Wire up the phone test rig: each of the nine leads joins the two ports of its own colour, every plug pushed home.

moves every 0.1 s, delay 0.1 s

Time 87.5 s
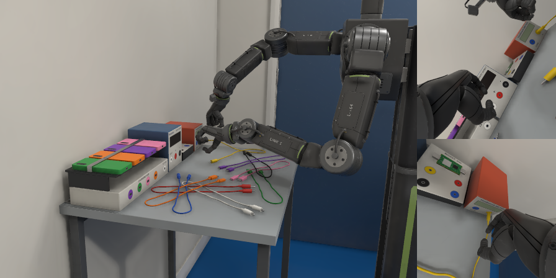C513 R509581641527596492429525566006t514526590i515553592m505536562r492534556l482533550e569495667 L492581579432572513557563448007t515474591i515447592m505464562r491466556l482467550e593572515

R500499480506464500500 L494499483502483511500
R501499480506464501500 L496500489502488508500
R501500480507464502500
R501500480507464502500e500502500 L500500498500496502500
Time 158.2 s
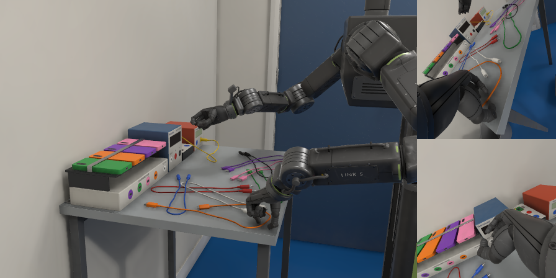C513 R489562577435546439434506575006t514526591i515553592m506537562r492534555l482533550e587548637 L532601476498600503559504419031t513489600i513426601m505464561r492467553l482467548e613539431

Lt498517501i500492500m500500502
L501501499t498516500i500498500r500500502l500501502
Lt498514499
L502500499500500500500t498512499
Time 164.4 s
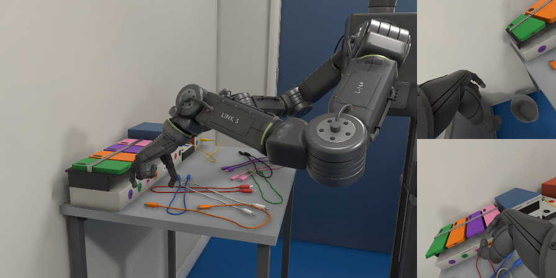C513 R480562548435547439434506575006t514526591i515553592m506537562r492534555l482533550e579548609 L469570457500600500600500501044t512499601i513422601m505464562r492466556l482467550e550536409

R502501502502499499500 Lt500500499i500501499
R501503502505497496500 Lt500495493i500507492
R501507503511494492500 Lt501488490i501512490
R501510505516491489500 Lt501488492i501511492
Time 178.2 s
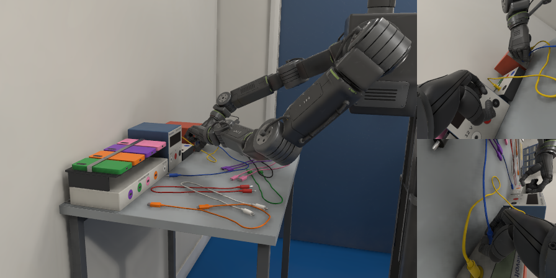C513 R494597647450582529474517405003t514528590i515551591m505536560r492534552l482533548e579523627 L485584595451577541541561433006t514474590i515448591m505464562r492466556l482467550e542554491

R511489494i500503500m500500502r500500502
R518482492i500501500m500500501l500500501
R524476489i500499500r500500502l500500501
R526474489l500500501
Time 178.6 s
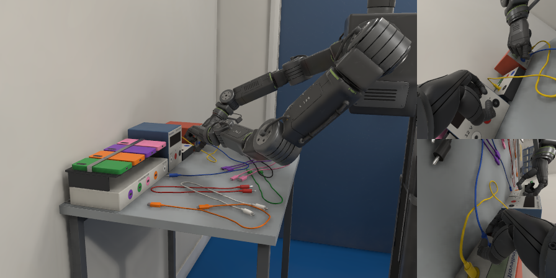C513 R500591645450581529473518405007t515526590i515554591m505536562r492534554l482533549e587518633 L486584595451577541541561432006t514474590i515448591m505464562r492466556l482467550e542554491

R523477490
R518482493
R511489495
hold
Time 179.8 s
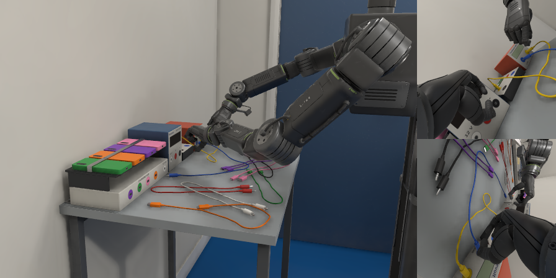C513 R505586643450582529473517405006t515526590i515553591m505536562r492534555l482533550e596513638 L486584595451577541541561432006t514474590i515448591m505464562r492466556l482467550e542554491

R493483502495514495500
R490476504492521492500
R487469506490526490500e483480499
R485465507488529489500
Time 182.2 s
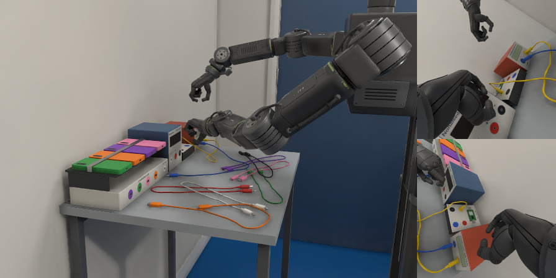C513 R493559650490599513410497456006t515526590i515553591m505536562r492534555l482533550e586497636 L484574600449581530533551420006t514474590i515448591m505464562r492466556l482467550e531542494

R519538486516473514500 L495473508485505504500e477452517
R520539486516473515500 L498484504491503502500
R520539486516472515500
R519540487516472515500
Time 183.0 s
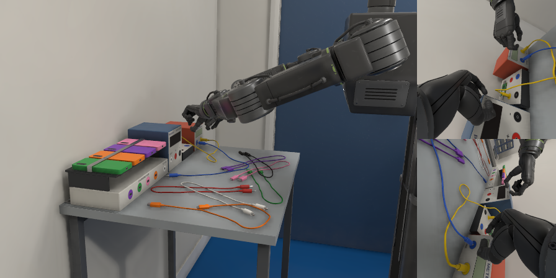C513 R502585643444580524456496410006t515526590i515553591m505536562r492534555l482533550e600517638 L483569601448582523529542414006t514474590i515448591m505464562r492466556l482467550e525529498

R503530498507481513500
R498523500505487509500e487531486
R494518501503492506500e484526485
R491514501e482521485
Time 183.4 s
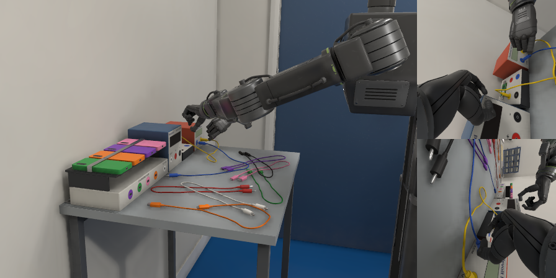C513 R501592643434573518470496405006t515526590i515553591m505536562r492534555l482533550e597527633 L483569601448582523529542414006t514474590i515448591m505464562r492466556l482467550e525530498

R490511501e480516486
R491508501e482512488
R494506500e485509491
R497503500e490506493
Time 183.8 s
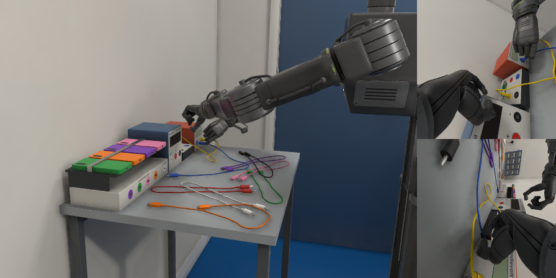C513 R498596644433572518471496404006t515526590i515553591m505536562r492534555l482533550e592532629 L483569601448582523529542414006t514474590i515448591m505464562r492466556l482467550e525530498

R499501499
hold
L501499498
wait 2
Rt500504500i500495500
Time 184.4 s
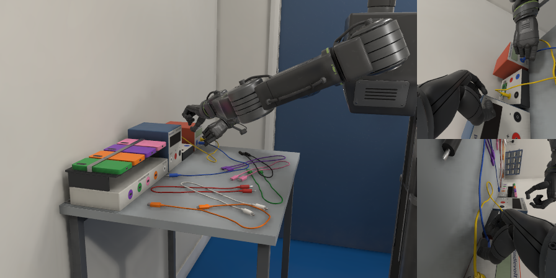C513 R497596644433572518471496404006t515526590i515553591m505536562r492534555l482533550e591532629 L483569601448582523529542414006t514474590i515448591m505464562r492466556l482467550e525529498

R500498499
R500497500
R500496500t500502500i501495500e497503497
R500496500t500502500i501495500e498503498
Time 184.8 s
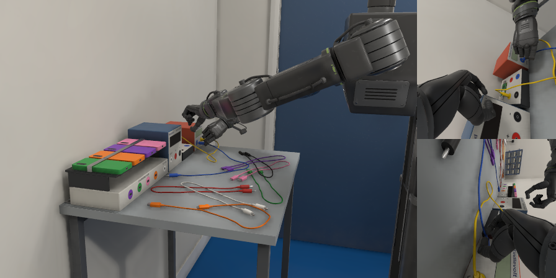C513 R497596645433572518471496404000t515529590i515548592m505536562r492534555l482533550e591532628 L483569601448582523529542414006t514474590i515448591m505464562r492466556l482467550e525529498

R501497500t500502500i501495500e497503498
Rt500503500i500497500
Rt500502499i500497498
Rt501505497i501495496m500500498r500500498l500500498
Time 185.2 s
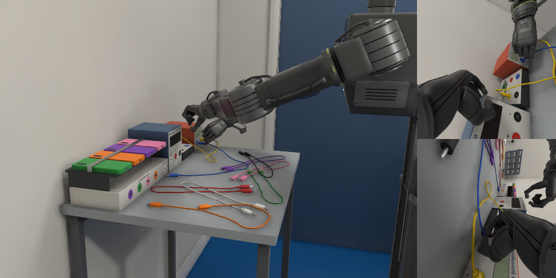C513 R497596645433572518471496404000t515530591i516546592m505536562r492534555l482533550e591533628 L483569601448582523529542414006t514474590i515448591m505464562r492466556l482467550e525530498

Rt501508495i502492494m500500497l501500498
R500498498r500500498
Rt501509496i501491495m500500497r500500498l501500498
R500498498m500500497r500500498
R498498499r500500498l500500498
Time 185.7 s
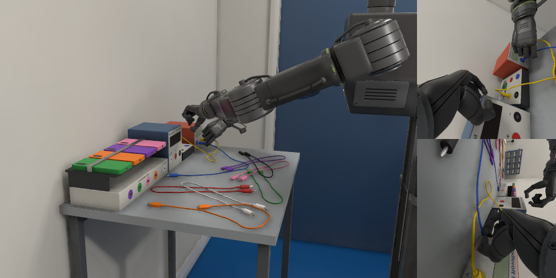C513 R497595645433572518471496405000t515530591i516545592m505537558r492534552l483533547e591533628 L483569601448582523529542414006t514474590i515448591m505464562r492466556l482467550e525530498

R496498501t501509495m500500497r500500498l500500498
R494499502
R494500503m500500498r500500498l500500498
R494500503m500500498r500500498l500501498
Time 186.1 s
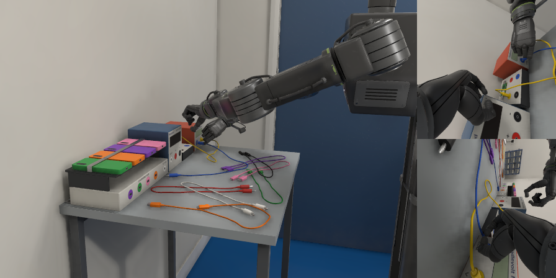C513 R496595646433572518471496404000t516530590i516544591m505537555r492534550l482533545e589533627 L483569601448582523529542414006t514474590i515448591m505464562r492466556l482467550e525530498

R493501502
R491501502
R491500501m500501499r500501499l500501499
hold
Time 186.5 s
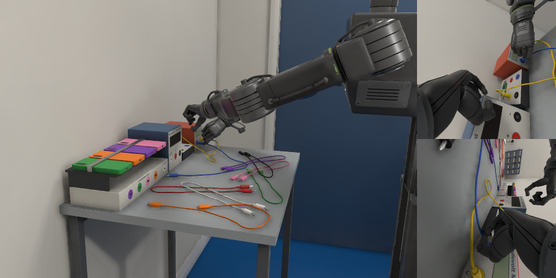C513 R496595646433572518471496404000t517529590i516544590m505537553r492534548l482534543e586533626 L483569601448582523529542414006t514474590i515448591m505464562r492466556l482467550e525530498

R492499501
R493500502
R494501502r500501499l500501500
Rt495507498i501495500
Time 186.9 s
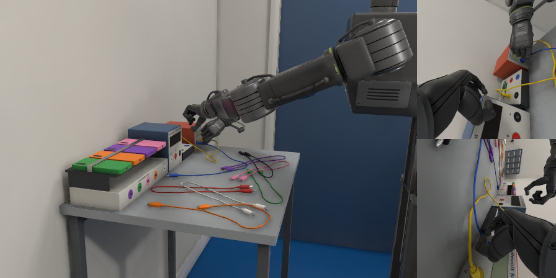C513 R495595646433572518471496404000t521530589i516543589m505538553r492535548l482534543e585533626 L483569601448582523529542414006t514474590i515448591m505464562r492466556l482467550e525529498

Rt494504500i500499502m500500502r500500501l500500501
R495502499
Rt494505499i500498501
hold
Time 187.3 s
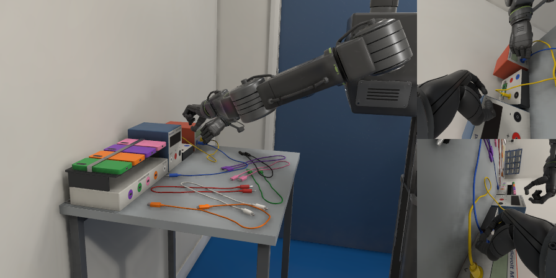C513 R495595647433572518471496404000t521532589i517541588m505537554r492535548l482535544e585533626 L483569601448582523529542414006t514474590i515448591m505464562r492466556l482467550e525530498

hold
hold
hold
hold
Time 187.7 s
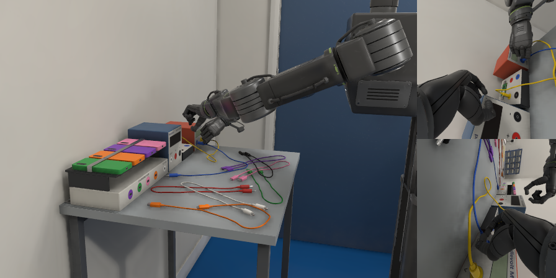C513 R495595647433572518471496404000t521533588i517541588m505538555r492535548l482535544e585533626 L483569601448582523529542414006t514474590i515448591m505464562r492466556l482467550e525530498

hold
hold
hold
R497502499t496503500
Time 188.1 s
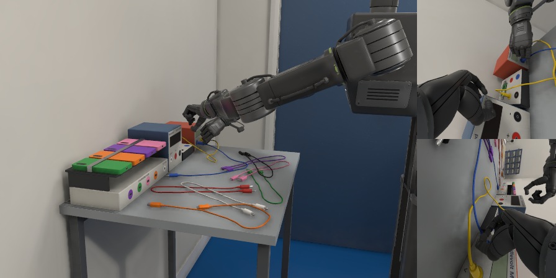C513 R495595647433572518471496404000t521533588i517541588m505538555r492535548l482535544e585533626 L483569601448582523529542414006t514474590i515448591m505464562r492466556l482467550e525530498

R499501499t496501501i500501502m500499502r500500502l500500501
R501500499t495496502i499508503m500500505r500499504l501498504
R503499498t495494502i498511503m500500505r500498504l500499503
R504498498t494493502i498512503m500500505r500499505
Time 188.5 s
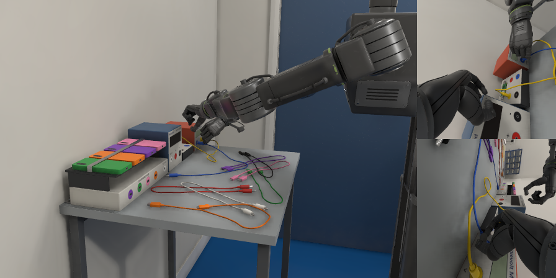C513 R495595646433572518471496404000t520532589i517543588m505537558r492534551l482533546e587533627 L483569601448582523529542414006t514474590i515448591m505464562r492466556l482467550e525530498

R505496498t494492502i498511503m500500504l500500501
R513491496t497497501l501499503
R521484493t499499500i499500500m500500501
R528478491i500498500
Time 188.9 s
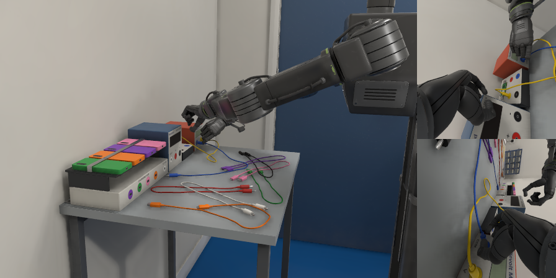C513 R498593646433572518470497405008t514525591i515555592m505537562r492534555l482532549e594531630 L482569601448582523529542414006t514474590i515448591m505464562r492466556l482467550e525530497

R529475490t501501500
R524478491
R518483493
R511489495
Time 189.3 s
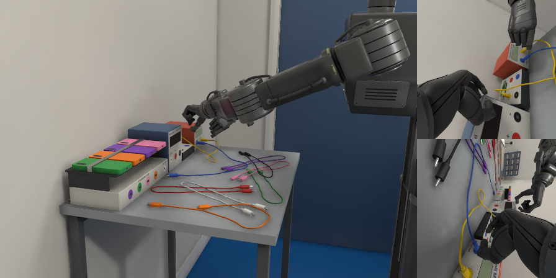C513 R507586643433572519470497405006t515526591i515553592m505537562r492534555l482532550e606526636 L483569601448582523529542414006t514474590i515448591m505464562r492466556l482467550e525530497

hold
hold
hold
hold
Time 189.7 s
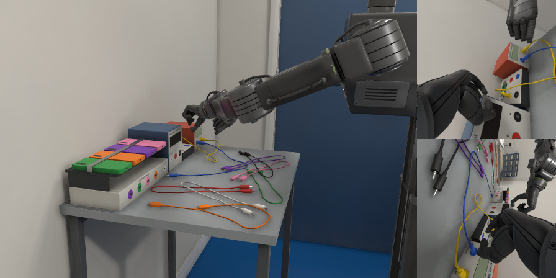C513 R508584643433572518471496404006t515526591i515553592m505537562r492534555l482532550e608525636 L483569601448582523529542414006t514474590i515448591m505464562r492466556l482467550e525530498

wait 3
R501497498500503499500
R501495498499507498500
R502490497498515495500e507484506
R503486497498522493500e508476509
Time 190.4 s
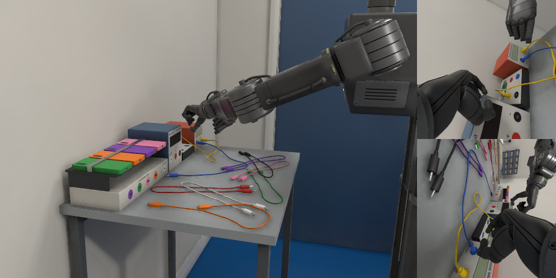C513 R508583643438574524461497408006t515526591i515553592m505537562r492534555l482532550e609523637 L483569601448582523529542414006t514474590i515448591m505464562r492466556l482467550e525530498

R503482496498526492500e507470510
R504481495497529492500e504468509
R503481495496529493500e500469507
R503481494495529494500e500479504
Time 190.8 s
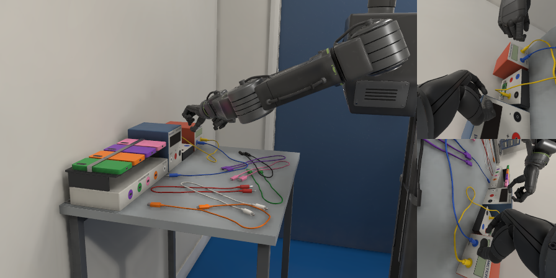C513 R510577642456581539433499426006t515526591i515553592m505537562r492534555l482532550e611512640 L483569601448582523529542414006t514474590i515448591m505464562r492466556l482467550e525530497

R503480495495529494500e500488502
R503479496494532493500
R502478498493534494500
R502478499493536495500
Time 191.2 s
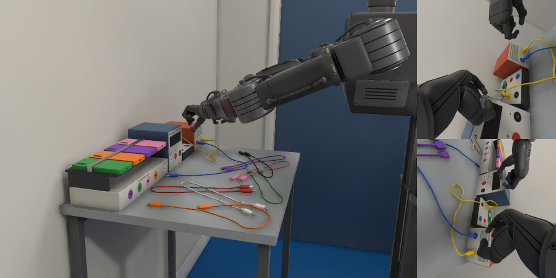C513 R511571641478587545411501454006t515526591i515553592m505537562r492534555l482532550e611509641 L483569601448582523529542414006t514474590i515448591m505464562r492466556l482467550e525529498

R502478499492536495500
R503478499492535495500
R503479499491535495500
R502482499491535496500
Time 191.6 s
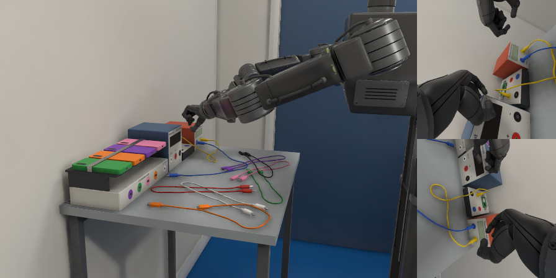C513 R512565642498591542401504488006t515526591i515553592m505537562r492534555l482532550e608509641 L483569601448582523529542414006t514474590i515448591m505464562r492466556l482467550e525529498

R501489500490535497500
R498498500490534499500
R496507502490534501500e478506495
R494513503491534503500
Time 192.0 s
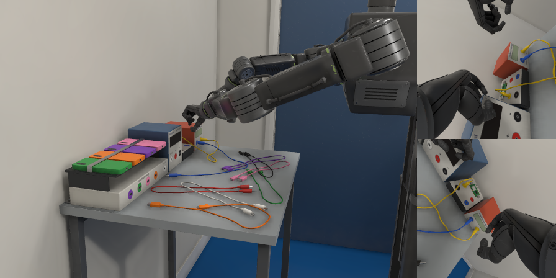C513 R512565642515596525405507532006t515526591i515553592m505537562r492534555l482532550e602511639 L483569601448582523529542414006t514474590i515448591m505464562r492466556l482467550e525529498

R492516503491534504500
R492517503491534504500
R492518503491535504500
R493518503491535504500
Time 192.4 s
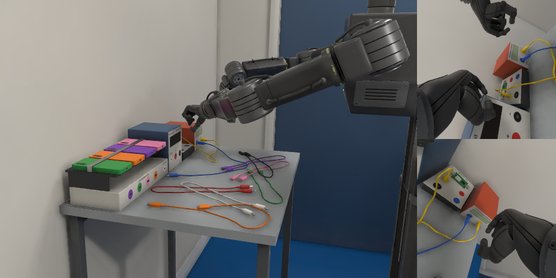C513 R510570643518598510422508562006t515526591i515553592m505537562r492534555l482532550e595515637 L483569601448582523529542414006t514474590i515448591m505464562r492466556l482467550e525530498

R493518503491534505500e479506491
R494518503492534506500e479501492
R494518503494534507500e479497492
R494518502495534508500e479497492
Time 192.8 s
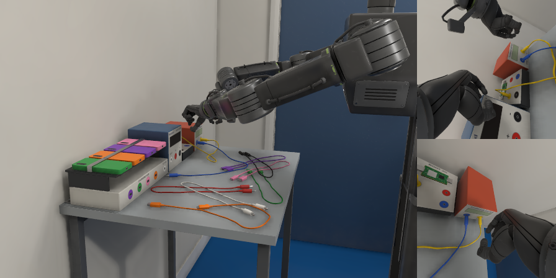C513 R507577643512599493451512587006t515526591i515553592m505537562r492534555l482532550e588516634 L483569601448582523529542414006t514474590i515448591m505464562r492466556l482467550e525530498

R494517502496534510500e480496492
R494518502497534510500e480497491
R495518502497534510500e478498490
R494518502497534510500e478501488
